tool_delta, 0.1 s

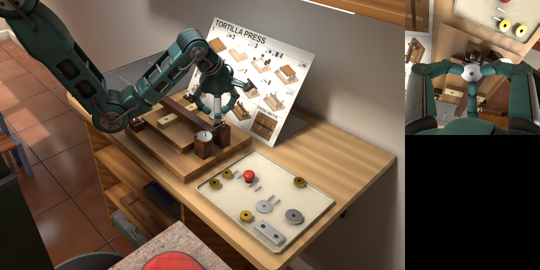R 30 593 856, 0 100 0, -85 0 -53, 34, tips 0 -27 136, 21 12 137, -22 13 136. Base. Camera 723, -1 61 79, 100 1 0

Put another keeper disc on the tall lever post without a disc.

R516492503500500500485t500506497i492495496m508494495 B500500500
